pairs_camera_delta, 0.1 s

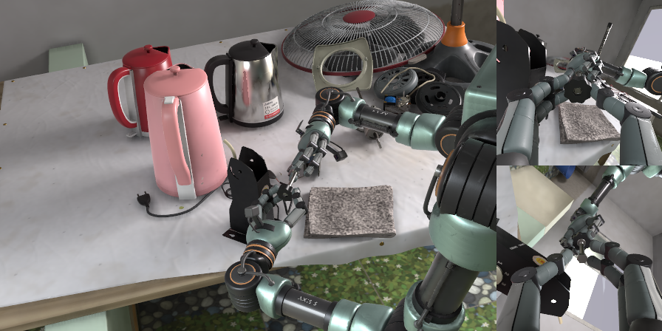R 106 15 1395, -37 65 -66, 48 -47 -74, 20, tips 0 -17 145, 12 22 147, -12 18 146. L 77 59 1340, 34 -67 66, 86 -7 -51, 24, tips 0 20 145, 12 -21 146, -12 -21 146. Camera 1004, -9 -81 -58

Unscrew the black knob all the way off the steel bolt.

R: position x=+0 y=+0 z=+0 grip=-20 thumb thumb_x=+0 thumb_y=+19 thumb_z=-6 index index_x=+0 index_y=+0 index_z=+0 middle middle_x=+0 middle_y=-20 middle_z=-9 | L: position x=+0 y=+0 z=+0 grip=-15 thumb thumb_x=+0 thumb_y=-28 thumb_z=-14 index index_x=+0 index_y=+25 index_z=-11 middle middle_x=+0 middle_y=+23 middle_z=-9
